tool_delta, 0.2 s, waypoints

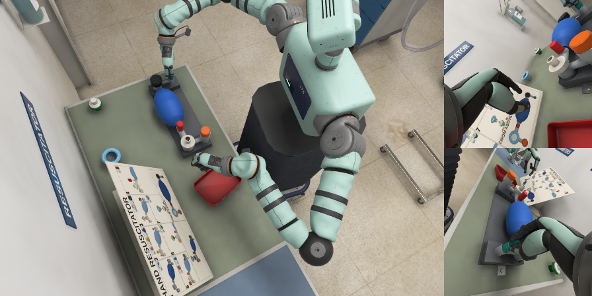R -113 1062 753, -1 100 -6, -3 -6 -100, 0, tips 12 34 104, 20 47 105, 5 40 102. L 7 1018 356, -41 91 -1, 87 39 -31, 13, tips 13 -22 105, 13 -57 105, 6 -37 62. Base. Camera 1156, 8 92 38, 100 -8 0

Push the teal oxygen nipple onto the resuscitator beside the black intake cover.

R500499511501501500501t501508497i499494498m500500500 L500499501500500500501t500500500i500500500m500500499 B500500500
